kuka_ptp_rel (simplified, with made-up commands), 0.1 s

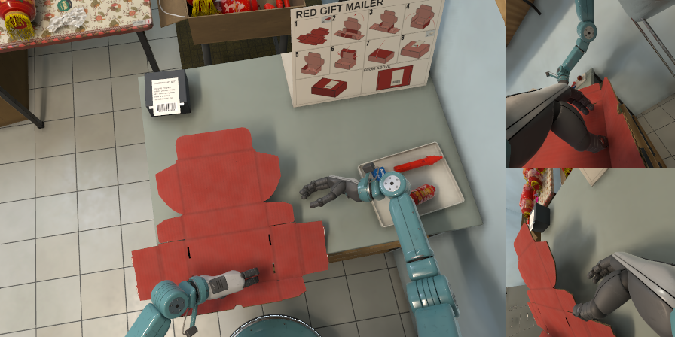R joints 38 23 -17 55 88 -77 42, 534 -164 858, -25 96 -7, 64 11 -76, 57, tips 15 11 125, 21 83 126, 4 83 125. L joints 17 36 -41 109 75 -49 -51, 353 55 816, 6 -34 -94, -16 93 -34, 57, tips 15 -11 124, 21 -83 126, 4 -83 125. Torso joints 324. Base. Camera 302 35 1952, 30 -6 -95, -18 -98 0

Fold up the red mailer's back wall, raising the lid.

R: PTP_REL {A1 -0.60, A2 -0.40, A3 -0.23, A4 1.43, A5 -0.45, A6 0.65, A7 1.07}
R: GRIP(57.3)
L: GRIP(58.6)
